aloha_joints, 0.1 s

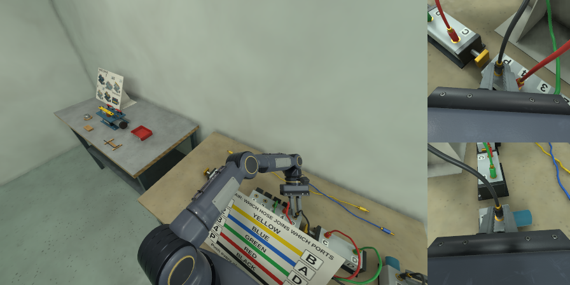R joints 50 67 13 41 18 95 50, 504 -434 91, 7 85 -53, 100 -8 0, 15. L joints -4 88 22 36 -2 93 55, 511 -60 84, -63 -46 -62, -58 82 -2, 16. Torso joints 596. Base. Camera 42 46 796, 60 43 -68, 58 -81 0
[-0.071, 1.533, 0.388, 0.636, -0.027, 1.629, 0.964, 0.14, 0.873, 1.177, 0.234, 0.719, 0.308, 1.663, 0.867, 0.14, 0.596, 0.000, 0.000, 0.000]

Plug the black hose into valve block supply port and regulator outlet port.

[-0.072, 1.548, 0.385, 0.623, -0.028, 1.629, 0.960, 0.00, 0.873, 1.186, 0.232, 0.714, 0.306, 1.658, 0.863, 0.00, 0.596, 0.000, 0.000, 0.000]
